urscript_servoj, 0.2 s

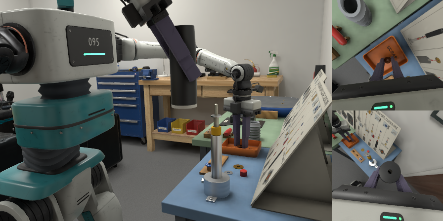R joints 137 51 -109 123 -75 67 -139, 443 -135 1131, 43 25 -87, 50 -86 0, 49. L joints 87 53 -104 84 -90 74 -91, 507 342 833, 0 1 -100, 84 -54 -1, 25. Torso joints 367. Base. Camera 580 -641 1167, -34 92 -20, 94 33 -4
servoj([2.3867, 0.8872, -1.9031, 2.1393, -1.3149, 1.1720, -2.4325]) # right
rq_move(157) # right
servoj([1.5220, 0.9191, -1.8174, 1.4735, -1.5777, 1.2919, -1.5869]) # left
rq_move(206) # left
set_torso([0.367])
set_base([0.000, 0.000, 0.0000])

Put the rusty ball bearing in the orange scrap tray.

servoj([2.3884, 0.8876, -1.9016, 2.1391, -1.3129, 1.1737, -2.4328]) # right
rq_move(177) # right
servoj([1.4965, 0.9181, -1.8196, 1.4656, -1.5875, 1.2591, -1.5904]) # left
rq_move(255) # left
set_base([0.000, 0.000, -0.0001])
